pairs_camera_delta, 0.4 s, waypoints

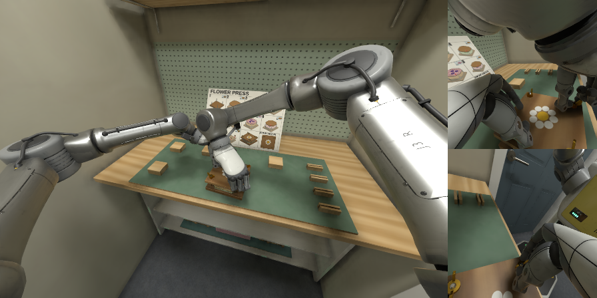R 51 123 512, 13 78 61, 45 50 -74, 4, tips 17 36 122, 19 65 123, 7 47 80, -11 43 71. L 11 60 598, 37 91 17, -89 40 -22, 13, tips 16 -30 123, 18 -71 124, 6 -47 81, -11 -44 72. Base. Head 1 34. Camera 454, 0 -83 -56

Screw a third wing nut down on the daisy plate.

R: position x=-1 y=-24 z=-13 rotation rx=+1.9 ry=-17.4 rz=-13.3 thumb thumb_x=+0 thumb_y=+0 thumb_z=+0 index index_x=+0 index_y=+1 index_z=+1 middle middle_x=+0 middle_y=+0 middle_z=+1 ring ring_x=+0 ring_y=+0 ring_z=+1 | L: position x=-1 y=+4 z=+1 rotation rx=-0.2 ry=+0.0 rz=-0.1 grip=+7 thumb thumb_x=-2 thumb_y=+8 thumb_z=+1 index index_x=+0 index_y=+1 index_z=-1 middle middle_x=+0 middle_y=+0 middle_z=-1 ring ring_x=+0 ring_y=+0 ring_z=+0 | base forward=+0 left=+0 turn_left=+0.0
